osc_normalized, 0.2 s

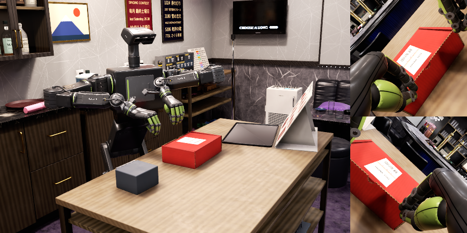R 499 -81 121, 28 28 -92, 63 66 40, 0, tips 14 40 125, 21 49 125, 5 50 125, -12 51 122, -28 53 109. L 409 51 126, 25 3 -97, -97 -6 -25, 0, tips 15 -44 124, 22 -54 125, 4 -50 125, -13 -51 122, -27 -53 109. Base. Camera 1952 -675 592, -87 42 -25, 44 90 -3

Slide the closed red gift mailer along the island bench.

[0.000, 0.000, 0.000, 0.000, 0.000, 0.000, 1.00, 0.000, 0.000, 0.000, 0.000, 0.000, 0.000, 0.000, 0.000, 0.000, 0.000, 0.000, 0.000, 0.000, 0.000, 0.000, 0.000, 0.000, 0.000, 0.000, 0.000, 0.000, 1.00, 0.000, 0.000, 0.000, 0.000, 0.000, 0.000, 0.000, 0.000, 0.000, 0.000, 0.000, 0.000, 0.000, 0.000, 0.000, -0.005, 0.170, -0.043]
